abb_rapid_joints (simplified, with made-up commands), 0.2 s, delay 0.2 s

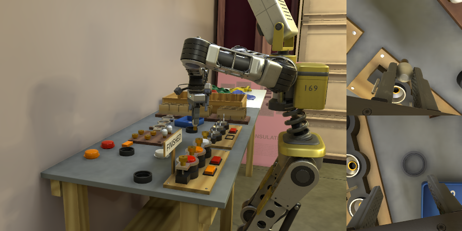R joints 104 47 -107 112 -76 65 -28, 407 -121 113, 0 29 -96, 100 -2 0, 68. L joints 108 28 -111 114 -80 73 111, 372 75 99, 0 0 -100, 49 -87 0, 23. Torso joints 409. Base. Camera 65 1339 417, 30 -93 -22, -95 -31 0
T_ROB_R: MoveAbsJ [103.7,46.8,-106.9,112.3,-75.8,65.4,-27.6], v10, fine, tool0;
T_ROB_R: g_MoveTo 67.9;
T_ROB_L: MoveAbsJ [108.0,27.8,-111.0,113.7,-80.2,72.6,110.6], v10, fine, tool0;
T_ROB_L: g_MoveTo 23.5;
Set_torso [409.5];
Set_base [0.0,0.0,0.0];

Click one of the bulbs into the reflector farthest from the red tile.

T_ROB_R: MoveAbsJ [106.9,35.9,-110.4,91.6,-75.1,77.7,-37.2], v500, fine, tool0;
T_ROB_L: MoveAbsJ [108.1,20.0,-109.5,123.4,-82.5,69.9,128.3], v200, fine, tool0;
T_ROB_L: g_MoveTo 14.0;
Set_base [-0.1,0.0,0.0];
